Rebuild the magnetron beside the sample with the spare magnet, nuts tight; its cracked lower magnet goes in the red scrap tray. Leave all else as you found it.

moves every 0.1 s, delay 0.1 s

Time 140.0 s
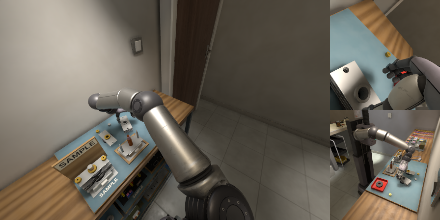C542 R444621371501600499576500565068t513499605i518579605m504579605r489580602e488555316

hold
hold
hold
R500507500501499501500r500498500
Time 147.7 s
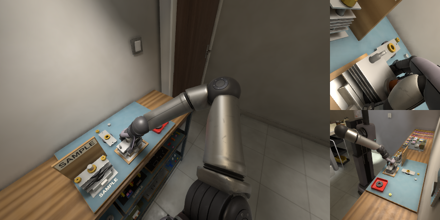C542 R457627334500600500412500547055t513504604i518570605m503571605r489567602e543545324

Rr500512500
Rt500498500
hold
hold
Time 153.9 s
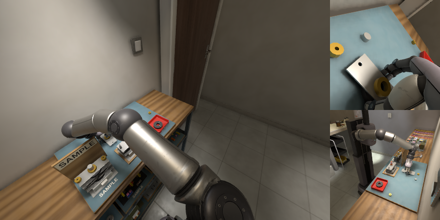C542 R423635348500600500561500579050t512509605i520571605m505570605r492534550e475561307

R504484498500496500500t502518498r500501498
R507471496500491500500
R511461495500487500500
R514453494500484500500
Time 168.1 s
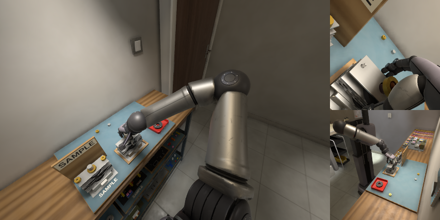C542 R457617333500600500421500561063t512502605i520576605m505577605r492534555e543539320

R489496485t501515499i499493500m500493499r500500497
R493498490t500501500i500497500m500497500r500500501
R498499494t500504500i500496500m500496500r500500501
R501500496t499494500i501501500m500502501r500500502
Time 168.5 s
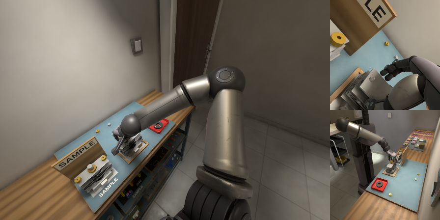C542 R454615328500600500420500561045t513513604i519570605m505570605r492534553e539536319

R502500497t500497500i500501500m500501500
R502501497
Ri500501500
R501501498
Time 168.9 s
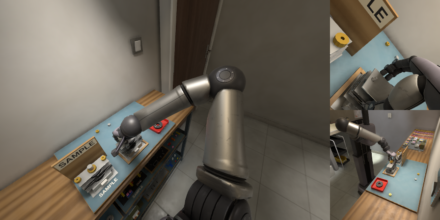C542 R454616327500600500420500560052t513508605i520571605m505572605r492534555e539536319

hold
R500501499
R498500500
R497499501
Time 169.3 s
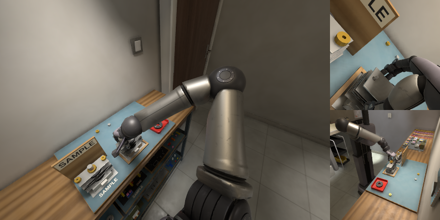C542 R454616327500600500420500561052t513507605i520572605m505572605r492534555e539536319

R496493501
R498486502t500503500i500496500m500496500
R502480505t500511500i500488500m500488500
R507477510t500511500m500488500
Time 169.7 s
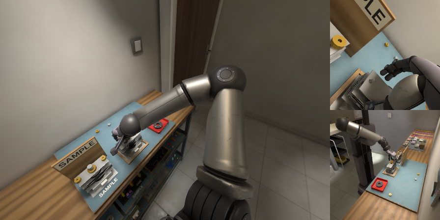C542 R454612328500600500420500560046t513510605i520568606m505568605r492534555e540535318

R511480514t500511500i500488500m500488500
R512485515t500511500i500489500m500489500
R509491512t500509500i500494500m500495500
R505495508t500504500i500495500m500495500
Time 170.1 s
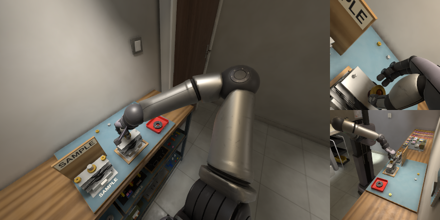C542 R457607333499600500420500560021t513522605i520555606m505555605r492534555e545535317

Rm500499500
R501499501t500505498i499495499m500496499r500500499
Rt500501500i500499500m500499500r500501500
R500500499t500502500r500500501
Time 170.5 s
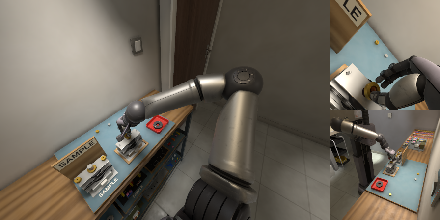C542 R458606334500600500420500561011t513527604i519550605m505551605r492534555e548536316

Rr500500501
hold
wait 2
R500501499500499500500
R500503499
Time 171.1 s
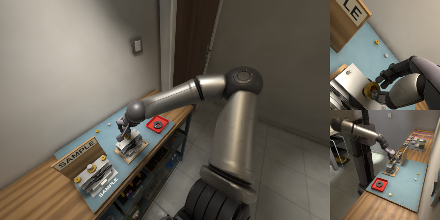C542 R458607334500600500420500560012t513527605i520552606m505552605r492534556e548536316

R500505499
R500505499500501499500
R499503499500507500500e496500502
R499502499500514500500
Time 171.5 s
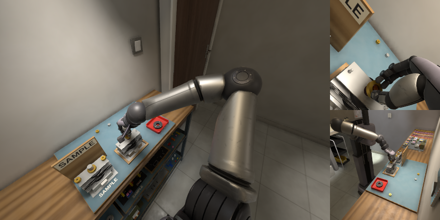C542 R458608334500600500421500562012t513527605i520551606m505552605r492534556e547536317

R499502499500519500500
R499503499500521500500
R499503499500522499500t500499500
R499503499500522499500i500501500
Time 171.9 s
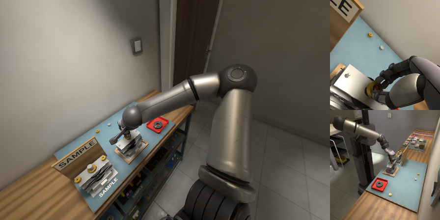C542 R458608334500600500438500578012t512527604i520551605m505552605r492534556e542533317

R499504499500522499500t501499500
R499505499500522500500
R500505499500522500500t502499500
R500506500500521500500i500502500
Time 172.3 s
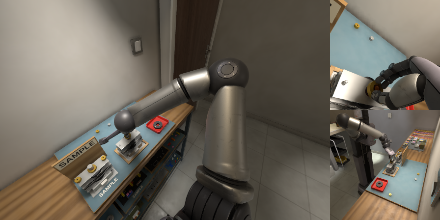C542 R458609334500600500457500590012t511527604i520551605m505552605r492534556e537531316

R500506500500515499500
hold
Rt503499501
Rt502502500i500501500m500499500
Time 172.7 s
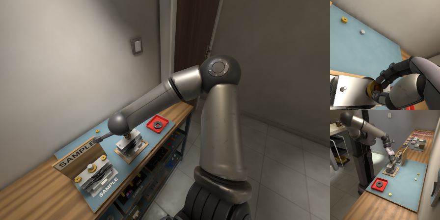C542 R458609334500600501472499596012t511527604i520551605m505552605r492534556e531529315

Rt502506499i500499500m500497499r500500498
R500504499t502510497i499497499m499495498
R500500499r500500497
R500497500
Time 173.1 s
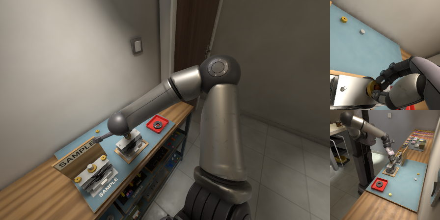C542 R458609334500600501472500596008t512529604i519550604m505548604r492534554e531528315

Rt501507498m500499500r500500498
R499498501t500497501i501503502m501504502r500500502
R499501500t500496501r500500503
R499504500
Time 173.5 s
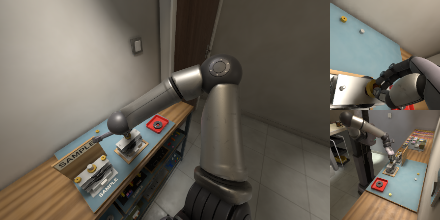C542 R458609334500600500472500596006t513531603i519550605m505549604r492534553e531528314

hold
Rt500496501
R499500499t500495501
hold
Rt500495502
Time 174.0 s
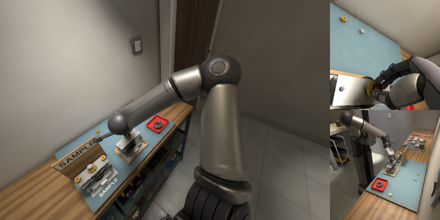C542 R458609334500600500472500596010t513529604i520551606m506551605r492534556e531528315

Rt500495501
Rt500496501
Rt500501500
R499498499
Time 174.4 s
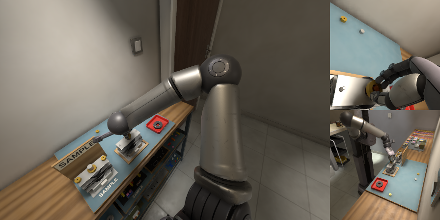C542 R458609334500600500472500596015t513525605i520551606m506552605r492534556e531528314

R499496499t500503499
R499494499500488501500
R500494499500472501500
R501496499500459500500
R501498499500453500500
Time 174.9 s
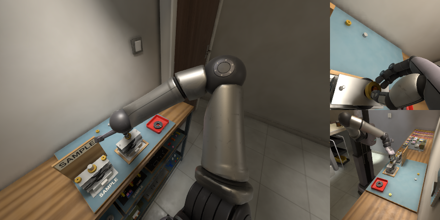C542 R458607334500600500454500589012t513527604i520551606m506552605r492534556e540531315

R499498499500463500500
R498498499500478500500
R499498499500492500500
hold
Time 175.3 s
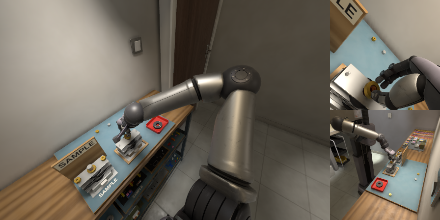C542 R458607334500600500424500565012t513527604i520551606m506552605r492534556e546535316

hold
hold
R500502498
R500503497
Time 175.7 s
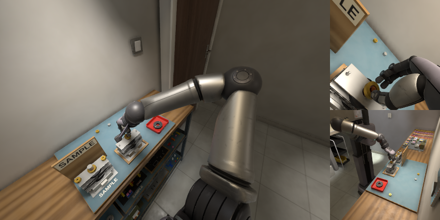C542 R458607334500600500423500564012t513527604i520551606m506552605r492534556e547535316

R500505497
R500505499500501500500
R500504500501507500500
R499503500501514500500
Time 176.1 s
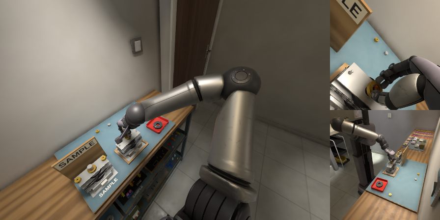C542 R458608334500600500425500566012t513527604i520551606m506552605r492534556e546536317

R499501500500520500500
R499501500500521500500
R499501500500522500500
R499502500500521500500
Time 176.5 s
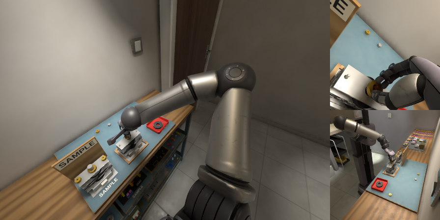C542 R458609334500600500440500580012t513527604i520551606m506552605r492534556e542533316

R500503500500522500500e480494500
R500503500500522499500
R500504499500522499500
R500505499500520499500i500501500
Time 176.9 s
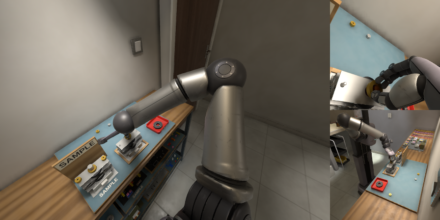C542 R458609334500600501463499593012t512527604i520551605m506552605r492534556e535531316

R500505499500514500500t501500501i500502500m499501501
hold
hold
R500505500499501499500
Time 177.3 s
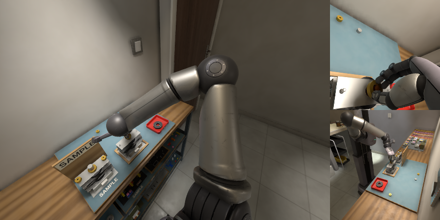C542 R458609335499600501477498597012t511528604i520551605m505552605r492534556e530529315

Rt503499500
Ri500502500
R500504500
R500500499
